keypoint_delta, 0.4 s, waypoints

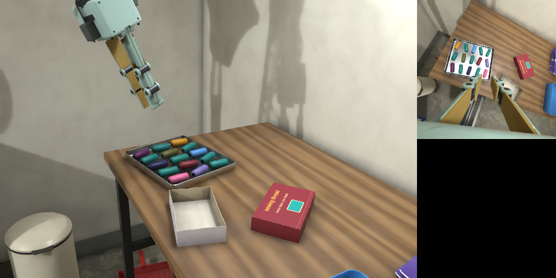R -137 248 850, 38 92 11, 64 -17 -75, 30. Base. Camera 484, 0 38 92, 100 -1 0

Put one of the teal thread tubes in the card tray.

R522487528503488534492505524 B500500500
